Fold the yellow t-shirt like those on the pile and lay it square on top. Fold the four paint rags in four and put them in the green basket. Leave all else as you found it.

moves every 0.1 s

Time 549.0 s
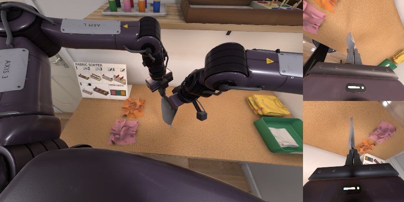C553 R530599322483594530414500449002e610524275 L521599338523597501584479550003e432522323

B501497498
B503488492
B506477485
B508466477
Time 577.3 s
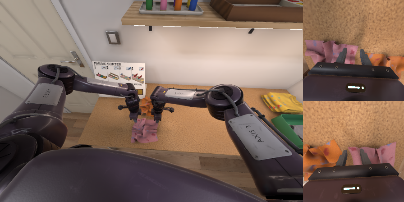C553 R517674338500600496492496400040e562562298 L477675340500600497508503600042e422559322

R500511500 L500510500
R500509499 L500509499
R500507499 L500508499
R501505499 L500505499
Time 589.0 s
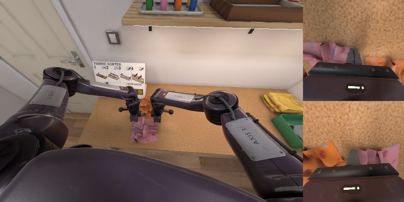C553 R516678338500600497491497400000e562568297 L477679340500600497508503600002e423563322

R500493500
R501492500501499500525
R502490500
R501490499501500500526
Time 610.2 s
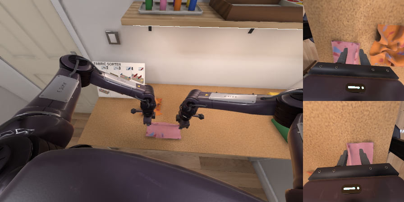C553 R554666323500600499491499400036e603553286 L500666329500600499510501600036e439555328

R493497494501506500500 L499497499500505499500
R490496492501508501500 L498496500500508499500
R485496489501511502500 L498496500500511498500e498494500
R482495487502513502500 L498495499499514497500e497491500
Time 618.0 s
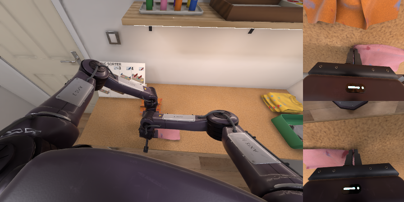C553 R503678311506597522400504507005e569585289 L506678330503597477600495493002e451560329

R502492498500499500495 L502494499
R503488499501499501500 L501488499501499500500
R504485499501499501500 L501484498501499500500
R506481499501498501500 L502481499501498500500
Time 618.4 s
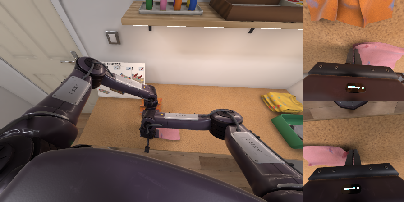C553 R504674310505597523400504505002e571583290 L506674329504598479600495495002e448557329

R507477499 L503478499
R509475499501498501500e514486504 L505475499501498499500
R510473499501497501500 L506473499501497499500
R512470500502496501500e517480504 L508470500502496499500e495483500
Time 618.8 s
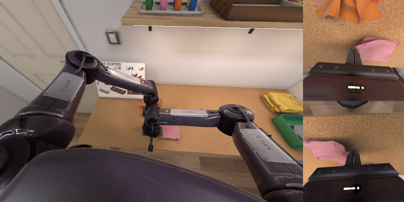C553 R507665310502597525400502502002e578578291 L507665329506598480600494498002e445551329

R514468501502495501500e518471506 L511467500502495498500e497482501
R516466501502495501500e518461507 L514465501502494498500
R517465501502495500500e517453507 L514465501502494498500
R516465502502494500500e518455503 L512465502502494498500
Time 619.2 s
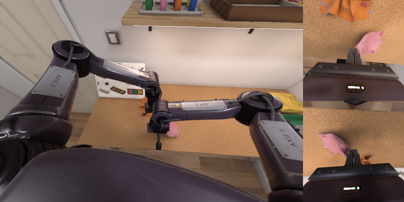C553 R514648311499596529400501494002e585561294 L513648330510598484599491507002e442543329

R516465502501493501500e521459496 L511465502502493498500
R515466502501491501500e523461493 L509466501502491498500
R515466503502489500500 L509466501502490497500
R514466504502489500500 L507466502502489497500
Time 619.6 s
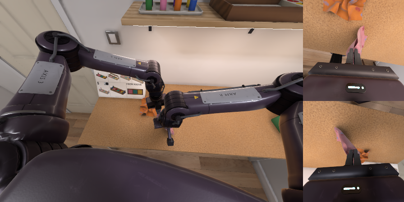C553 R521633313494595530402500480002e595545291 L517633331516598489597486519002e438537328

R514466505501489500500 L506466503502489497500
R512467506501489500500 L505467504502489498500
R510466507501490500500e520482484 L505466504502490498500
R509466508501491500500e516482485 L504466506502490498500
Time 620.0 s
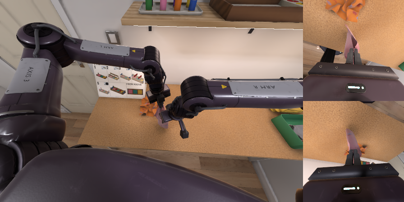C553 R526618316489595531406500465002e604536284 L520618334521598495592482534002e434531326

R508467509501492501500e515477483 L502467506501491499500
R507469509501492501500e510475484 L502469506501492499500
R506472509500493500500e506481488 L502472507501493499500
R504477507500494500500 L501477506501494500500
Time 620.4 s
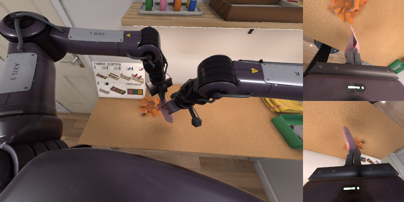C553 R530604320484594530411500454002e609527277 L521604337523597500587480545002e433526324

R502482506500496500500 L500482505501495500500
R502488504501497500500 L501488503
R501493502 L500493501500498500500
R500496501500499500500 L500496500
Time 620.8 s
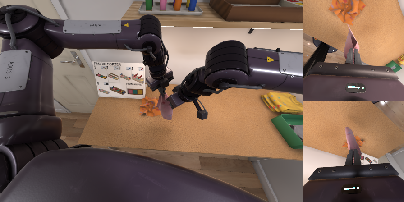C553 R531599323483594530414500449002e610525275 L521599339523597501584479550002e433524323

hold
hold
hold
hold
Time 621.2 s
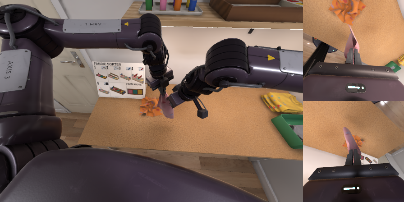C553 R531598323483594529414500449002e610525275 L521598339523597501584479550002e433523323

hold
hold
hold
hold
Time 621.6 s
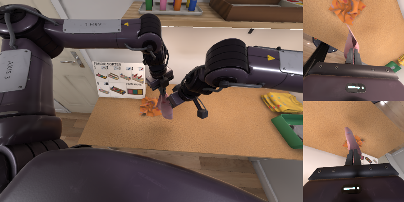C553 R531598323483594529414500449002e610525275 L521598339523597501584479550002e433523323

hold
hold
hold
hold
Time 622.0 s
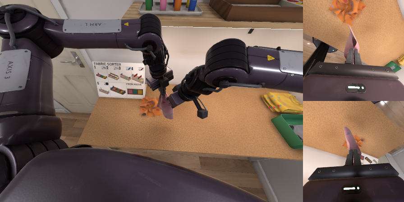C553 R531598323483594529414500449002e610525275 L521598339523597501584479550002e433523323

hold
hold
hold
hold
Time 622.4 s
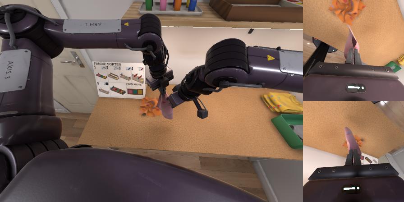C553 R531598323483594529414500449002e610525275 L521598339523597501584479550002e433523323

hold
hold
hold
hold
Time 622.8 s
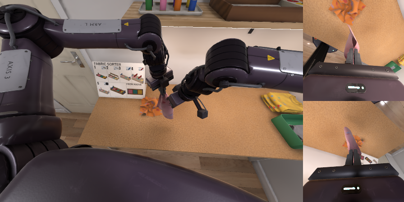C553 R531598323483594529414500449002e610525275 L521598339523597501584479550002e433523323

hold
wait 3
B500499499
B502495498
B505487494
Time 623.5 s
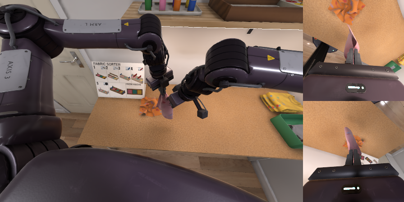C553 R531598323483594529414501449002e611525276 L521598339523597502584479550002e433523323

B508478490
B511469486
B513461482
B515454479
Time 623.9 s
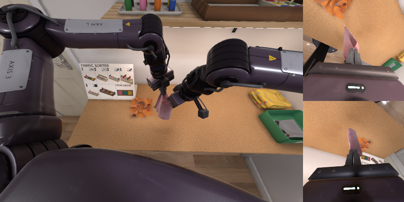C553 R532598323483594529414500449002e608525275 L522598339523597501584479550002e431523322

B517448476
B519444474
B520441473
B521439472
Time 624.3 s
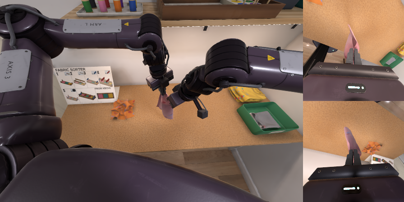C553 R531598323483594529414500449002e606525276 L521598339523597501584479550002e429523322

B521438471
B520439471
B519441472
B518445474
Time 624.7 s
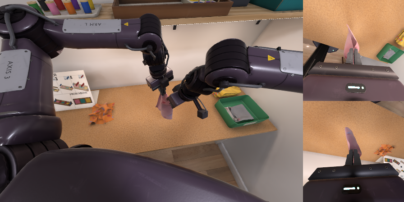C553 R530598323483594529414500449002e606525276 L521598339523597501584480550002e428523322

B517449477
B515455480
B513462483
B510471486
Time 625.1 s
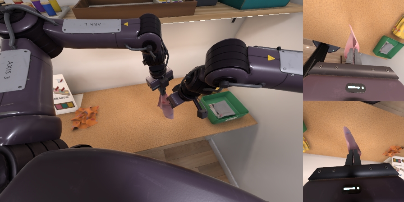C553 R530598323482594529414500449002e607525276 L520598339523597502584480550002e429523322

B508479490
B505488494
B502495497
B505494495
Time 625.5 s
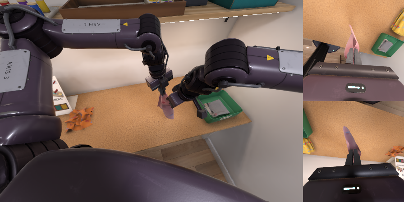C553 R530598323483594529414500449002e609525276 L520598339523597502584479550002e431524323

B512486490
B520476483
B526467476
B532460470
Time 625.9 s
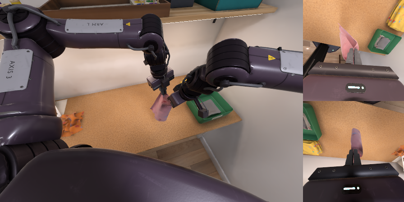C553 R532598324483594529414500449002e609525275 L523598340523597501584479550002e432524322

B536455467
B538452465
B539450464
B539451465
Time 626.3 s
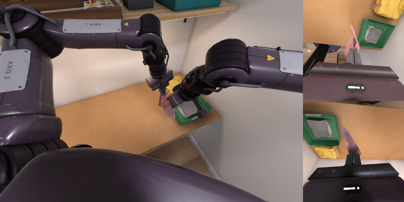C553 R531598323483594529414500449002e610525275 L521598339523597501584479550002e433523323

B537453466
B534457468
B530462472
B525469477
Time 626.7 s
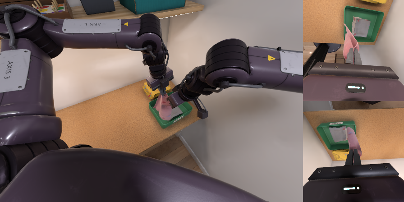C553 R530598322482594529414500449002e606525275 L521598339522597501584480550002e428523321

B518478483
B511487490
hold
hold
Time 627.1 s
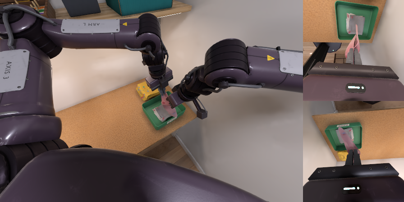C553 R530598322482594529414500449002e609524275 L520598339523597502584480550002e431523322

hold
R500500499
hold
hold
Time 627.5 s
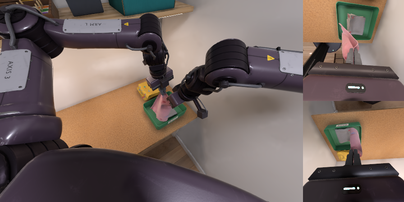C553 R531598323483594529414500449002e610525276 L521598339523597501584479550002e433524323

hold
hold
hold
hold
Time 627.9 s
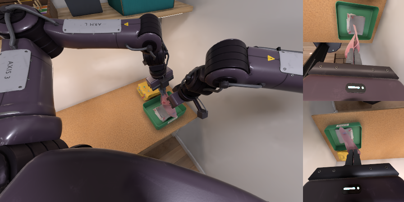C553 R531598323483594529414500449002e610525275 L521598339523597502584479550002e433523323

hold
hold
hold
hold
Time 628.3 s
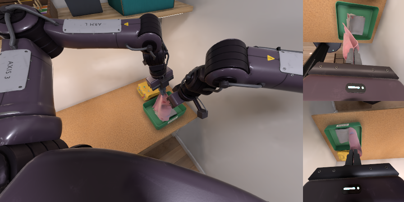C553 R531598323483594529414500449002e610525275 L521598339523597501584479550002e433523323

hold
hold
hold
hold
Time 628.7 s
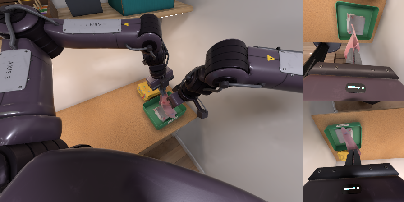C553 R531598323483594529414500449002e610525275 L521598339523597502584479550002e433523323

hold
hold
hold
hold
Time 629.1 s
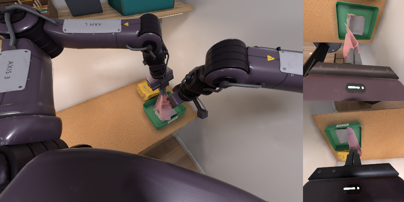C553 R531598323483594529414500449002e610525275 L521598339523597501584479550002e433523323

hold
hold
hold
hold
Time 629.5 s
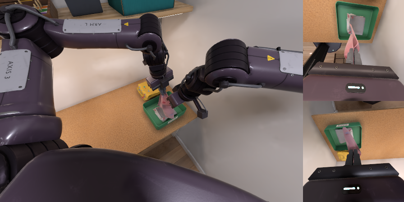C553 R531598323483594529414500449002e610525275 L521598339523597501584479550002e433523323

hold
hold
hold
hold
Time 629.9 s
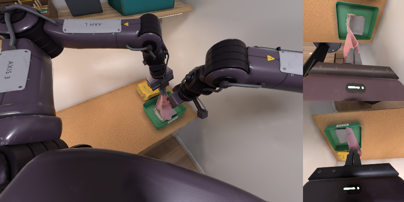C553 R531598323483594529414500449002e610525275 L521598339523597501584479550002e433523323

hold
hold
R499499500 L499499500
R497499501 L497500501
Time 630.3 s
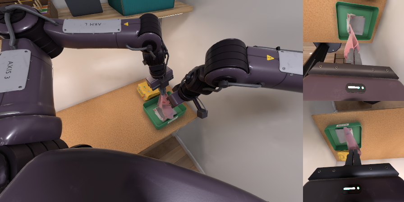C553 R530598323483594529414500449002e610525276 L521598339523597502584479550002e433523323

R494498503 L495500503
R492497505500501500500 L492500505500501500500
R490497507 L490500507
R488497508500501500500 L489500509500501500500
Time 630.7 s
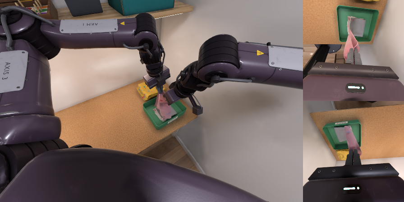C553 R527597326483594529414500450002e607524278 L517599342523597501584479549002e430524323

R486498509 L488500510
R486499510501501500500 L487501510501501500500
R488499510 L487502510501502500500
R489500509500501500500 L488504509
